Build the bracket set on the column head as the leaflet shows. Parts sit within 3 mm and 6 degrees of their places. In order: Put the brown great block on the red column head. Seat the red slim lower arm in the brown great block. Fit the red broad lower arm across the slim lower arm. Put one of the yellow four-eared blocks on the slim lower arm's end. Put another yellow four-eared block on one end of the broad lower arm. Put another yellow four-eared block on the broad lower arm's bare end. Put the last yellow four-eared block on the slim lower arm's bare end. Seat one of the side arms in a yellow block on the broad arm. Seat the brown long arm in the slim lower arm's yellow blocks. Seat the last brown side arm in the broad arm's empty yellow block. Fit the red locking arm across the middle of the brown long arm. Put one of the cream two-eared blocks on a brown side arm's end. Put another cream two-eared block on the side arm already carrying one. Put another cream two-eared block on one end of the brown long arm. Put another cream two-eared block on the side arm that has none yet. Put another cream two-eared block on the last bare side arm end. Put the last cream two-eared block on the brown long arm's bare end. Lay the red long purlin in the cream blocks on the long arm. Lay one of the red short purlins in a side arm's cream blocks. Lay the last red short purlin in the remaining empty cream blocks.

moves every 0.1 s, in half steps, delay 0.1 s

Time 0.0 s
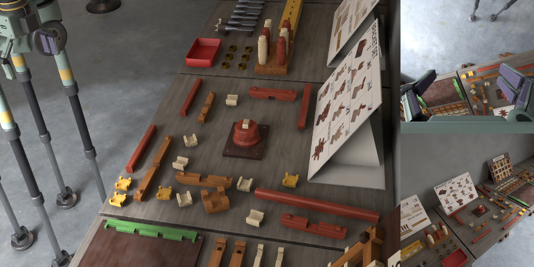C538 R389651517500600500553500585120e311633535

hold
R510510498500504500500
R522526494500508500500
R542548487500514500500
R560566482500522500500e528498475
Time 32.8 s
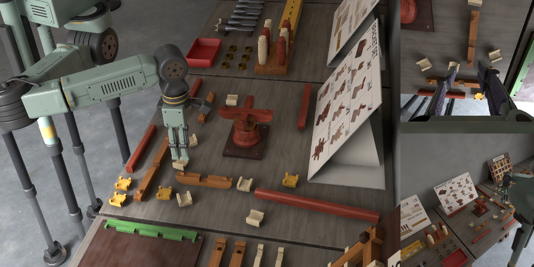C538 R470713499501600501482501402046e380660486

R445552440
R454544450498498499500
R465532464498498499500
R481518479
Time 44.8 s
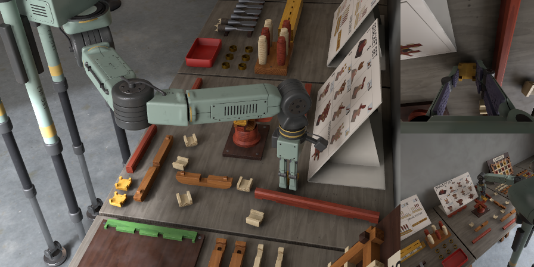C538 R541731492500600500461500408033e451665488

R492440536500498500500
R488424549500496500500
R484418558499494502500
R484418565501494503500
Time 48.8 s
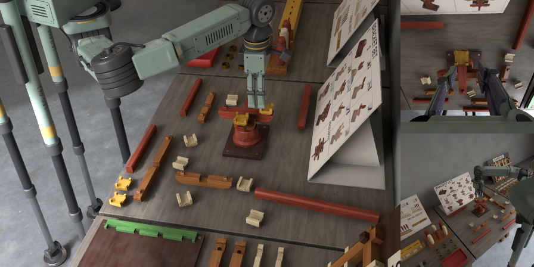C538 R522694531501600499473500404044e442643488

R396500452e392514474
R393502451e385518480
R392504452e382522487
R394510453
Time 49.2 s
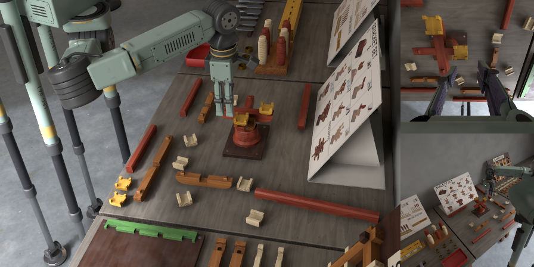C538 R498693520501600500473500404044e413646482

R398520455501502503500
R398530455
R398540455e371510528
R401546456e375504539
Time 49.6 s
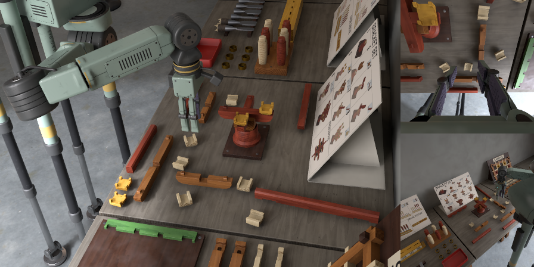C538 R478697511501600500472500404044e394651483

R403550457499502502500e383524542
R405552458
R405554458
R407552459
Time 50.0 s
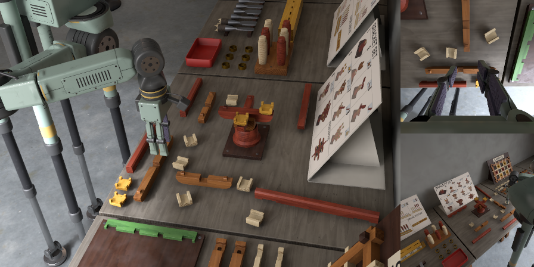C538 R456708501501600500471500404044e363659495

R412548461
R426540469
R447530477499502502500
R469518487
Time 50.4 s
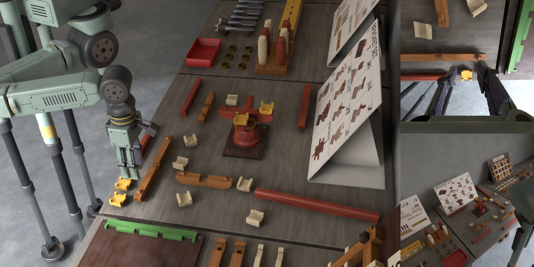C538 R439718493501600500471500404044e348666506

R488508493
hold
hold
hold
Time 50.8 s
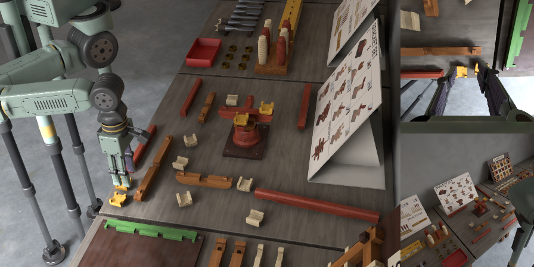C538 R436719492500600500470500405044e347666507

B496501500
B486504500
B478508500
B478508500
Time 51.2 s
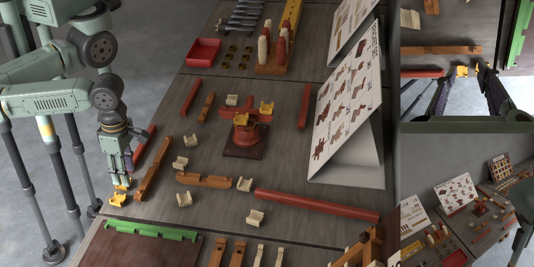C538 R435720493500600500470500405044e346666509

hold
hold
hold
hold
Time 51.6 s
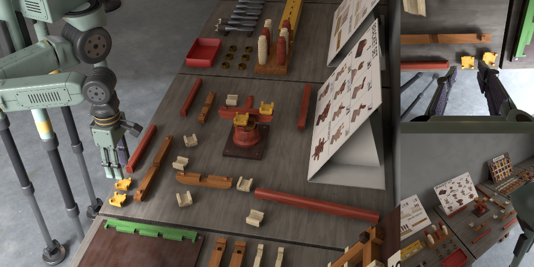C538 R431720498500600500470500405044e342666514

hold
hold
R500502500
R500508500
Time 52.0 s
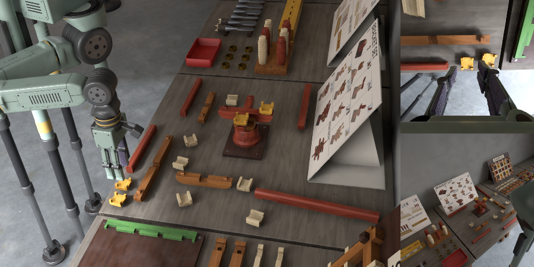C538 R431719498500600500470500405044e342666514

R500516500
R500518500
R500516500
hold
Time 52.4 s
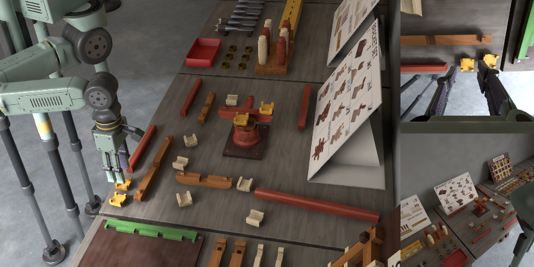C538 R431723498500600500470500405044e342668514

hold
R500500500
hold
R500502500
R500512500
R498526499
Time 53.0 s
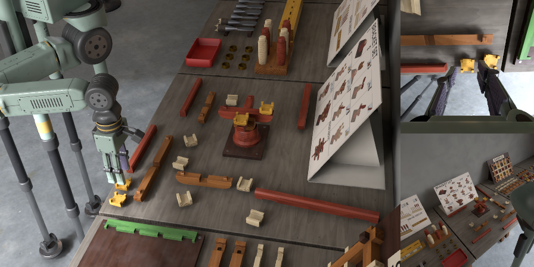C538 R431724498500600500470500405044e342668514

R498536499
R500538500
R500532500
R500522500
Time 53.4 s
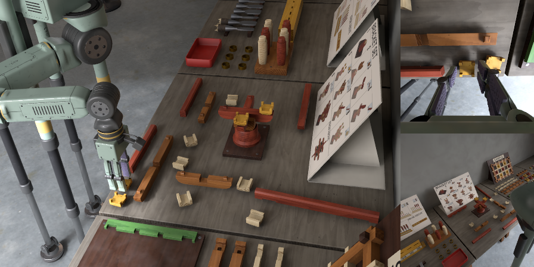C538 R431730498500600500470500405044e342671514

R500510500
hold
hold
R500500500500500500460
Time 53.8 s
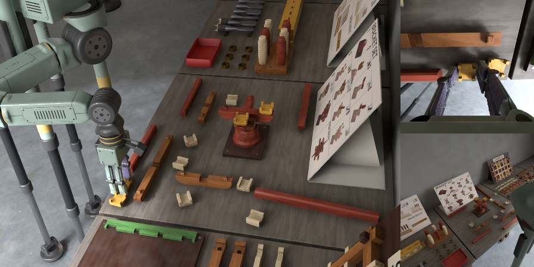C538 R431733498500600500470500405044e342672514

R500500500500500500460
R500500500500500500460
R500500500500500500463
hold
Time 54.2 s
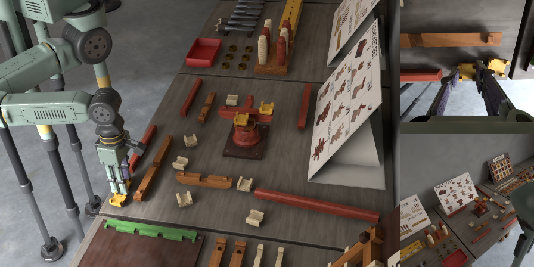C538 R431733498500600500470500405033e342672514

hold
hold
hold
hold
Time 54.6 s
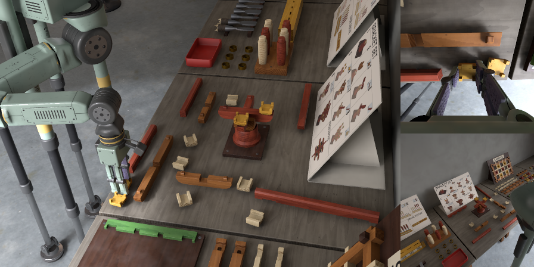C538 R431733498500600500470500405033e342672514

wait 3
R502488501
R507476503
R522464514
R542454524
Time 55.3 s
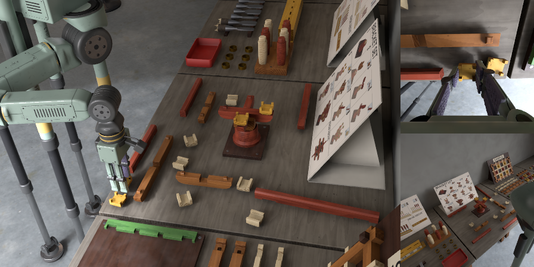C538 R432730499500600500470500405033e344670512

R560444534500498500500
R569440542
R574438546
R574438546
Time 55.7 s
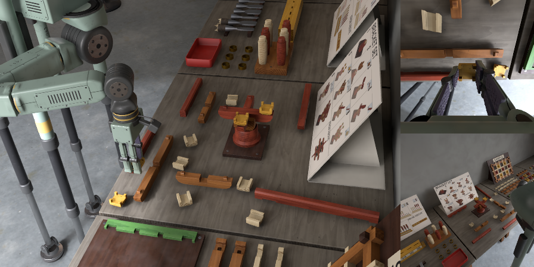C538 R443719505500600499471499404033e353665504

R576440545503498499500
R578442546e594464457
R581450549
R584460553
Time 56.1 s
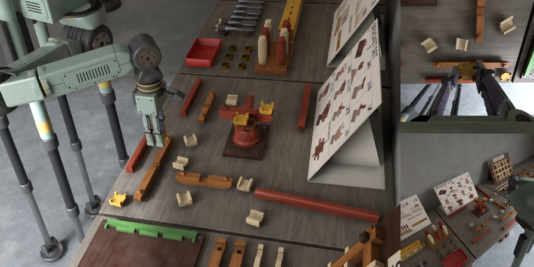C538 R461705517500600500472500404033e377653492

R588472554
R590482553500498500500
R594492555
R591498556
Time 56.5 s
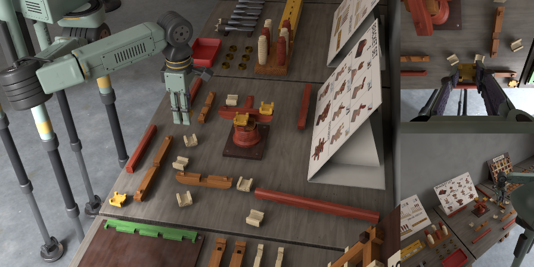C538 R477700527499600500472500404033e396647489

R584500553
R575502544
R560504534501498498500
R544506525
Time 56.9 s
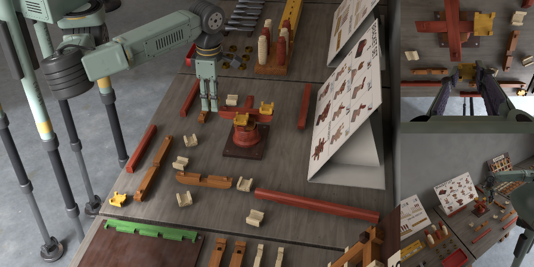C538 R497700539499600500473500404033e423643491

R524510515
R512512507
R506508502
hold
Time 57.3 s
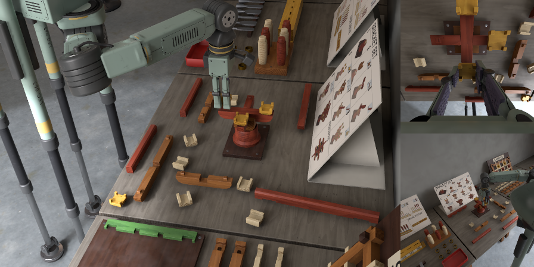C538 R502702542499600500473500404033e427643491

hold
R498504499499500497500
R497508501
R497510501
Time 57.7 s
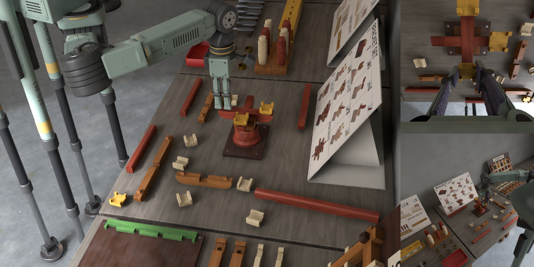C538 R502702542501600500473500404033e427644491

R498510499e500514496
R498512499e500514496
R500514500
hold
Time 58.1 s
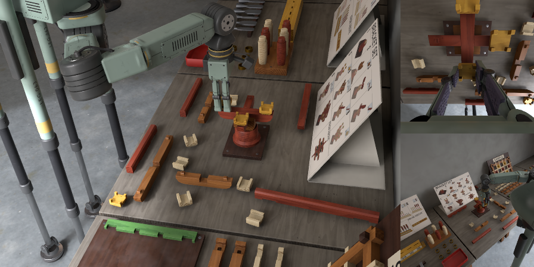C538 R502705542501600500473500404033e427646491

hold
hold
R500502500
R500502500500500500511
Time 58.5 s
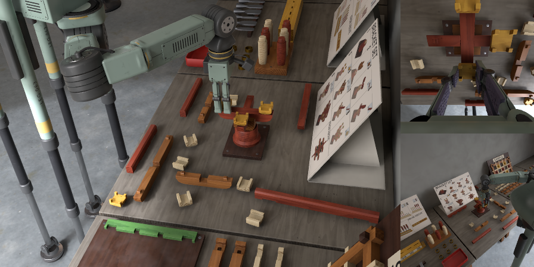C538 R502705542501600500473500404033e427646491

hold
hold
hold
hold
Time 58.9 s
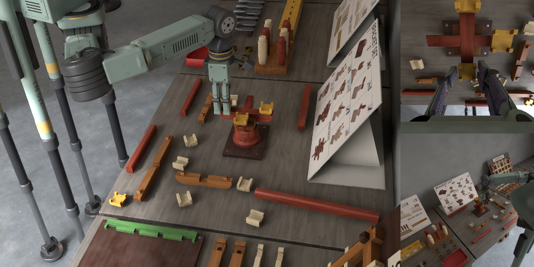C538 R502705542501600500473500404044e427646491

hold
R500490500
R500470500
R492456492
R479454483
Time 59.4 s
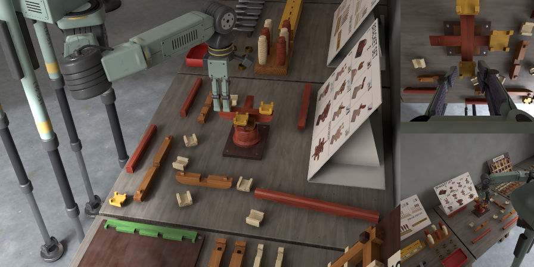C538 R501701542501600500473500404044e427645491

R460472466500502500500
R438498450500504500500
R425518440500504500500
R420528438500504500500
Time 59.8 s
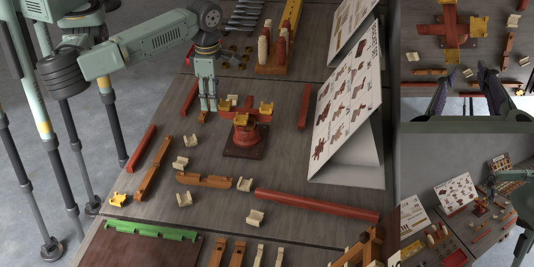C538 R489698532501600499471500404044e410644489

R421532436501504503500
R421534436501504503500
R422532437499504502500e398538511
R418534437499504502500
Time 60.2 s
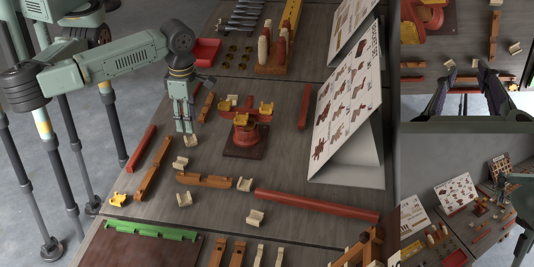C538 R472705518501600500468500405044e386652490

R422532439499504502500
R422534437499504502500
R421534436500504500500
R422532439500504500500
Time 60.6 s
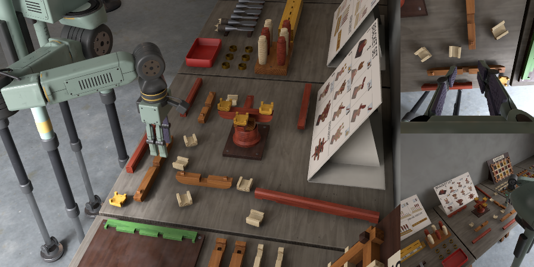C538 R456712505501600500466501406044e366659497

R421532436499506502500
R422532437
R422532437499504502500
R428530444500504500500
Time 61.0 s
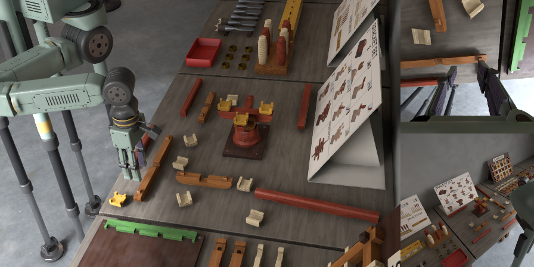C538 R441718493500600500463501407044e353663504

R440524453
R458516467497502501500
R478510480
R490504492
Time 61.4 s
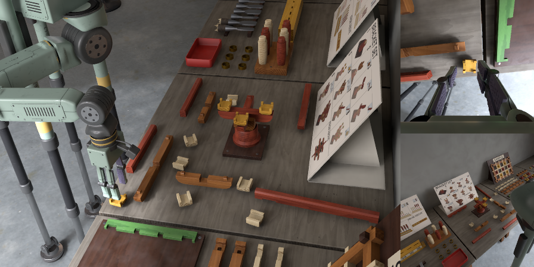C538 R429723484501600500461500408044e344666512

hold
hold
hold
R500514500
R500528500500498500500
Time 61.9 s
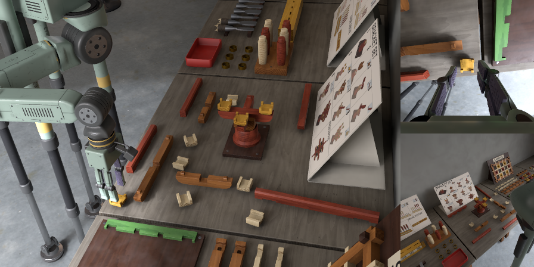C538 R429723483500600500461500408044e343667513

R499536502e499528502
R499538502
R499532502
R500522500
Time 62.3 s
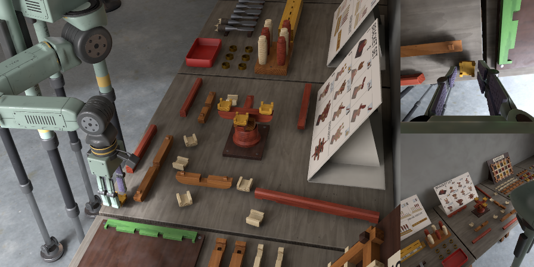C538 R429731484500600500462500408044e343672513

R501510498500500500500
hold
hold
R500500500500500500460
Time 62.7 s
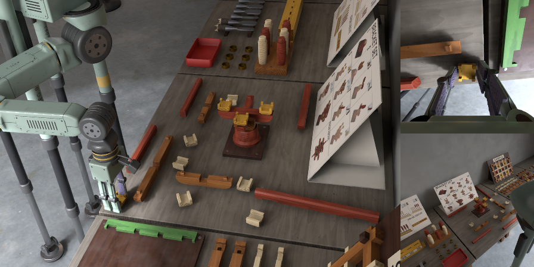C538 R429733483500600500462500408044e343672513

R500500500500500500460
R500500500500500500460
R500500500500500500460
hold
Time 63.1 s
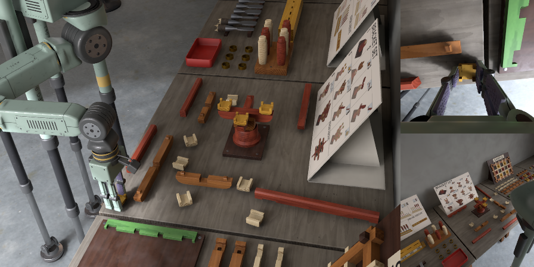C538 R429733483500600500462500408033e343672513

hold
hold
hold
hold
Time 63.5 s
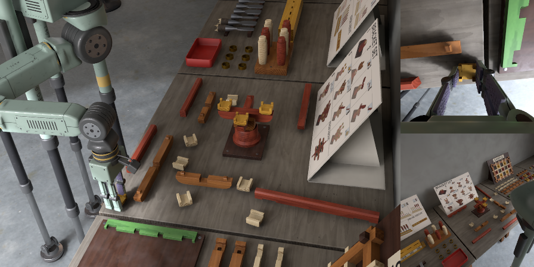C538 R429733483500600500462500408033e343672513

hold
R501482503
R508462508
R530444521
R551438539500498500500
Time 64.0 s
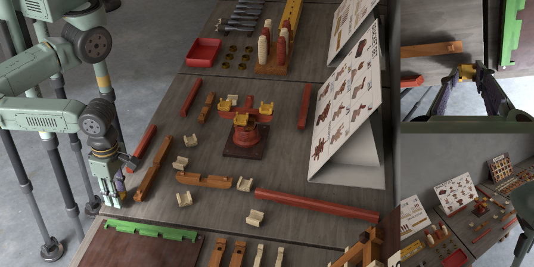C538 R430729484500600500462500408033e344670512

R566440549502496501500
R573442554502496501500
R576444556
R576446556500498500500
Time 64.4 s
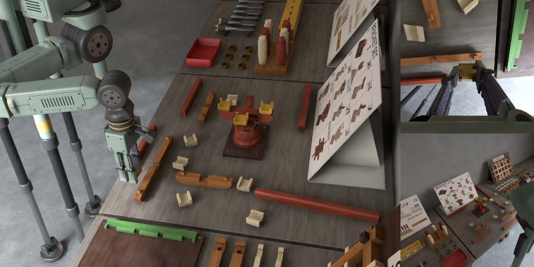C538 R442717494500600500464500407033e353663504

R574446555
R574446557501496498500
R574448557
R576450556503496499500
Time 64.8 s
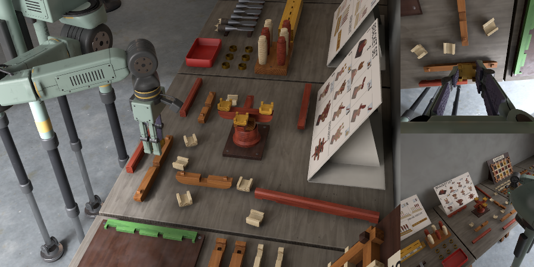C538 R460704507500600499466499406033e373652494

R580456558
R581464560500496500500
R583474561
R586482564501496498500
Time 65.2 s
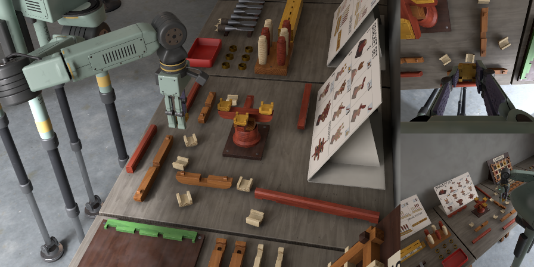C538 R475696518499600500468500405033e390645490

R586492564
R586498564501496498500e611490505
R586500564
R586500564500496500500
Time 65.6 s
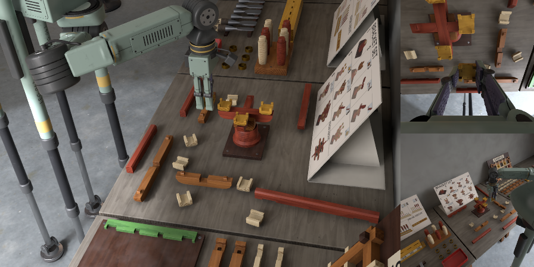C538 R493693532500600500470500405033e413640490

R586500564
R583504561499496497500
R566510549
R550516536501498498500
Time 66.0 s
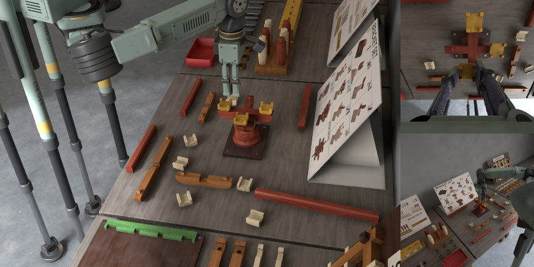C538 R512694547499600500473499404033e440637497

R534524523
R523530516
R511530509
R506528502
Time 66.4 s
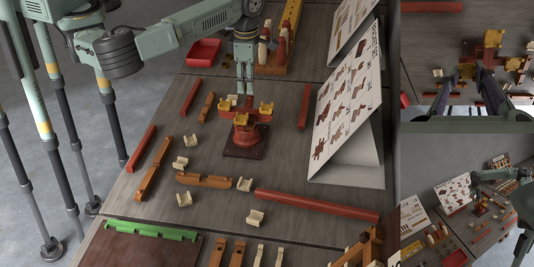C538 R519699552499600500473500404033e446640499

R500518500
hold
R500500500
hold
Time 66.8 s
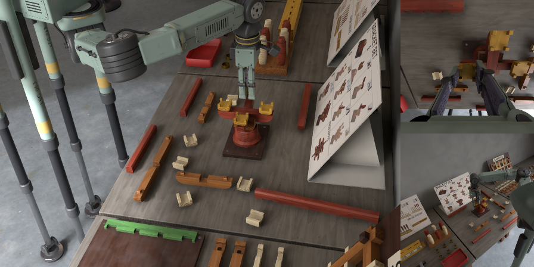C538 R519702552500600500473500404033e446641499

hold
R501504498
R501506498499500497500
R501508498
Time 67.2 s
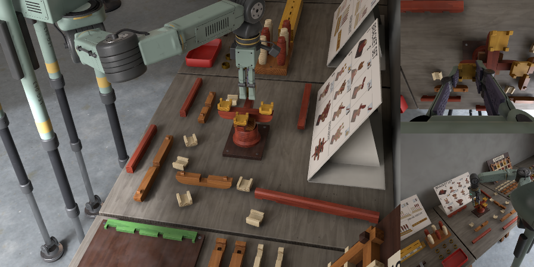C538 R520703552500600500473500404033e446641499

R500510500
R500512500
R500512500
R501510498
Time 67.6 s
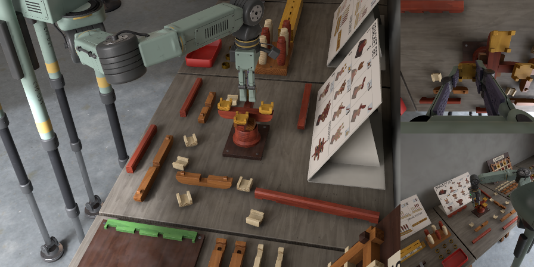C538 R520704552501600500473500404033e446642499

hold
hold
R500502500
R500502500500500500511
hold
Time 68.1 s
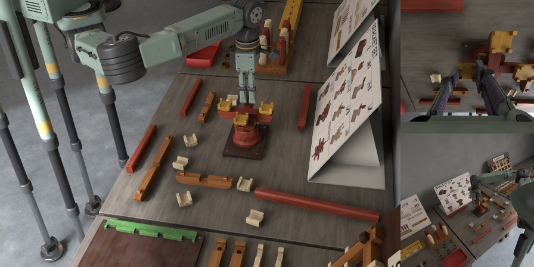C538 R520705552501600500473500404033e446642499

hold
hold
R500496500
R500478500
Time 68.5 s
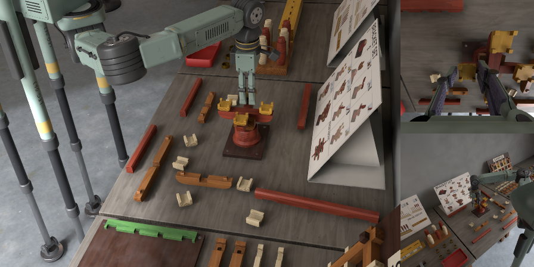C538 R520705552501600500473500404044e446642499

R497462501500498500500
R491456505500490500500
R485464509500480500488
R479478515499470502500
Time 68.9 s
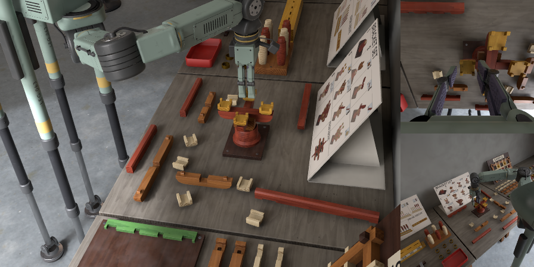C538 R519698553501600500478500402044e445639499

R475492518499464502500
R473498519500462500500
R471500518500460500500
R471500518500460500500
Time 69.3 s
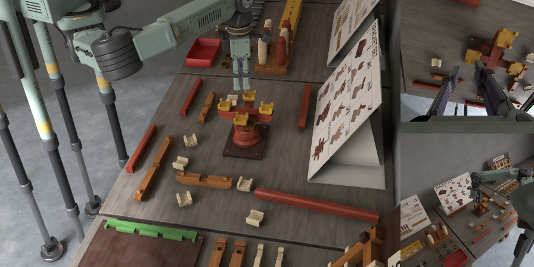C538 R513696556501600499504499400032e443640498

R472500521499460502500
R473502519499462502500e500514496
R472504521502462501500e499520493
R470508520502460501500e497520492
